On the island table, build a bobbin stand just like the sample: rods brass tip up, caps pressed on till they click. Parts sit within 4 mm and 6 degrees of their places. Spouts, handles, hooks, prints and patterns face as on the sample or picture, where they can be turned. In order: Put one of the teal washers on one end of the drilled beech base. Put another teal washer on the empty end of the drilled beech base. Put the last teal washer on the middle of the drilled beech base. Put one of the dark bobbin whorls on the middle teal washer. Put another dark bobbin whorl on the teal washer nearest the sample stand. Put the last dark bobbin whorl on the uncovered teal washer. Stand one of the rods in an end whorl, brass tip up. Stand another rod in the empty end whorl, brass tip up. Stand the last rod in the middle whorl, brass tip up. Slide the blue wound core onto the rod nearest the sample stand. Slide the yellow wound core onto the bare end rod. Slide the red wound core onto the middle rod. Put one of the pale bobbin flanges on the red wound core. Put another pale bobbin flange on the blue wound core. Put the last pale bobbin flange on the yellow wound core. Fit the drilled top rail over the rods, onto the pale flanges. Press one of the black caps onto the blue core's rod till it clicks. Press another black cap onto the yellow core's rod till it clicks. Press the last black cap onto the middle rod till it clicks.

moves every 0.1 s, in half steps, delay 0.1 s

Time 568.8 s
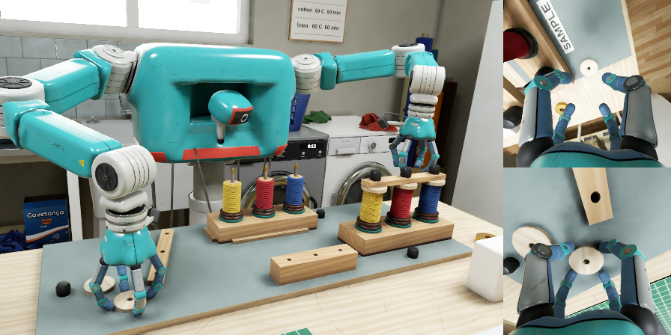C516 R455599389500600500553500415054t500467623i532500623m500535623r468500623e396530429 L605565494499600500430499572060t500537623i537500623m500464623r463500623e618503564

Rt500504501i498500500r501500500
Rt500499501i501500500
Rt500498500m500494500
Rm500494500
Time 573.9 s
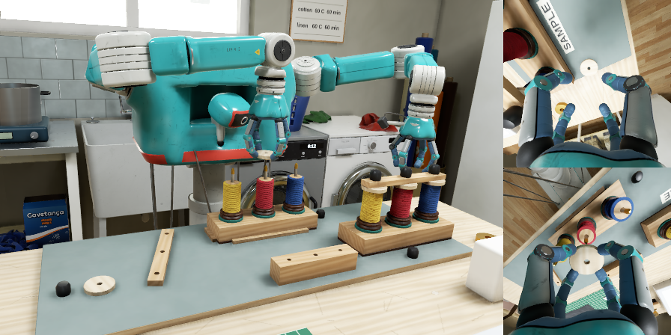C516 R511554462501600500553500415043t500471622i529500623m500527623r472500622e445507433 L605565494499600500430499572060t500537623i537500623m500464623r463500623e618504564

R500506508
R500506508
R500506506
R500506506
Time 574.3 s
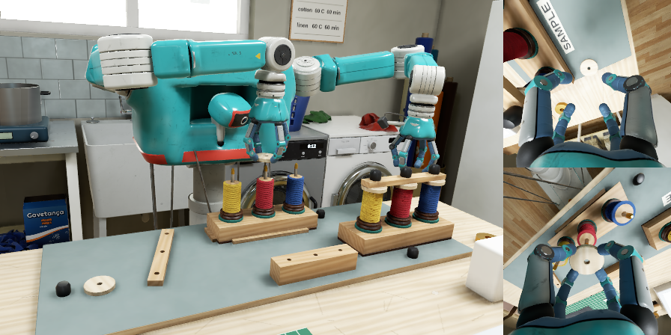C516 R511556464500600500553500415043t500471622i529500623m500527623r472500622e446508434 L605565494499600500430499572060t500537623i537500623m500464623r463500623e618504564

R502506508
R502506508
R500506506
R500508506
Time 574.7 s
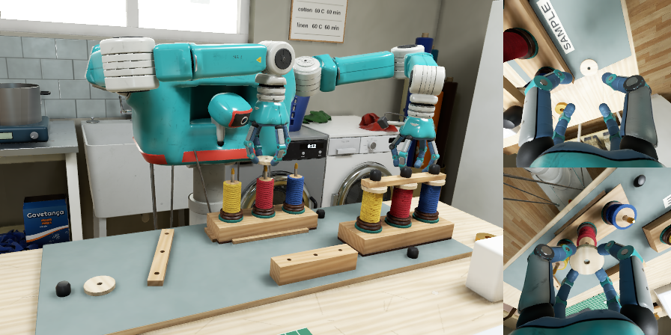C516 R512558465500600500553500415043t500471622i529500623m500527623r472500622e446509434 L605565494499600500430499572060t500537623i537500623m500464623r463500623e618504564

R500508504
R498508504
R498508502i471501486m500470485r528501487
R500508500
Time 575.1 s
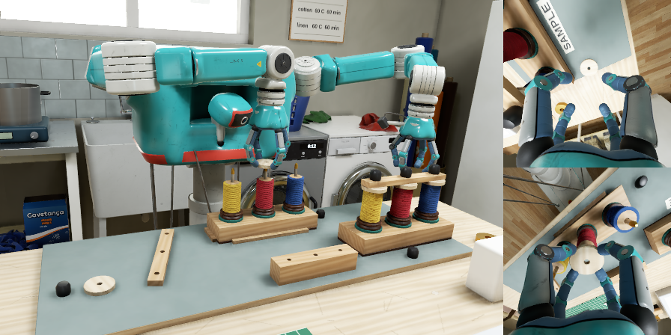C516 R512560466501600500553500415043t500471622i529500623m500527623r472500622e447511434 L605565494499600500430499572060t500537623i537500623m500464623r463500623e618504564

R500508500
R500508500
R500508502
R498508502
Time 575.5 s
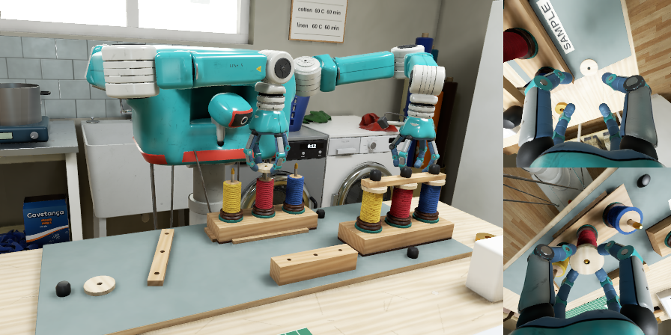C516 R512563466500600500553500415043t500471622i529500623m500527623r472500623e447512434 L605565494499600500430499572060t500537623i537500623m500464623r463500623e618504564

R498508502
R500508500
R500508502i471501486r528501487
R500508502i471501486r528501487
